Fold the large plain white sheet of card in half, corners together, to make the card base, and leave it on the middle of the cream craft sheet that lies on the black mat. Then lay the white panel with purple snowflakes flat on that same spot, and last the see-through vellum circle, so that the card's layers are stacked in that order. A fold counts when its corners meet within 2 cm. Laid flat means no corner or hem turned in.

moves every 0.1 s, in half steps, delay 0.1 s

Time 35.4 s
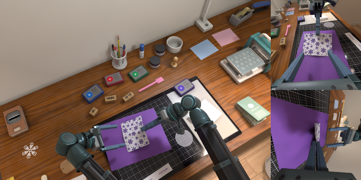C561 R512736331420555476448416484002e570701322 L483736324576555535542500409080e457701286

R504458500494500521500 L453470484507488488500
R504470500497500514500 L468478490504488491500
R503482499499500508500 L485488494
hold
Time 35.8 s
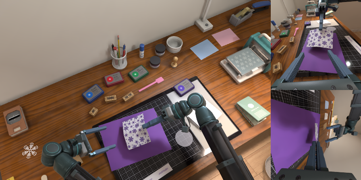C561 R512731331415547475455412486002e574701323 L477733322576549541548500412080e450701281

L501496498
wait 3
L503498499
hold
L503496499
hold
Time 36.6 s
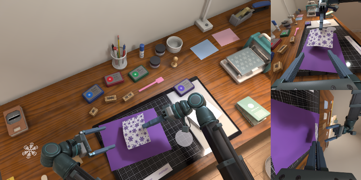C561 R512731331415547475455412486002e574701323 L477733322577549541548500412080e450701281

hold
R521496501500508500500
R545496506499516502500
R579494511499528502500
R601494517499540502500
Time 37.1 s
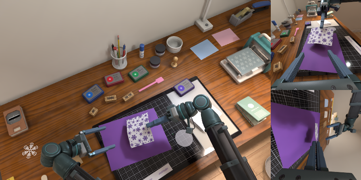C561 R521731333413546485454411492002e583701318 L477733322577549541548500412080e450701281

R613494517499544502500
R617494519499546502500
R618496521501546503500
R619496519502546501500
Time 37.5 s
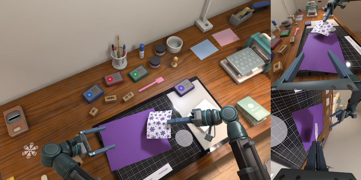C561 R546730337412545514455411507002e604701304 L477733322577549541548500412080e450701281

R617496519500546500500
R616496521499546502500
R618494521501548503500
R614494520502546501500
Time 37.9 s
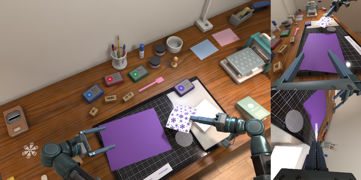C561 R573729342423544546462410523002e619701290 L477733322577549541548500412080e450701281

R615496518502546501500
R608500520500542500500
R583510512495532496500
R553520507492522493500
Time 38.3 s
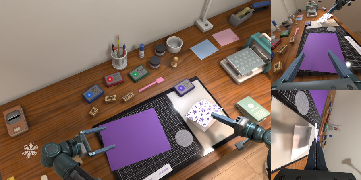C561 R592730345437545563468411532002e628701282 L477732322577549541548500412080e450701281

R525528503489512489500
R509534499486504486500
R503536497486500486500
R503534497486500486500
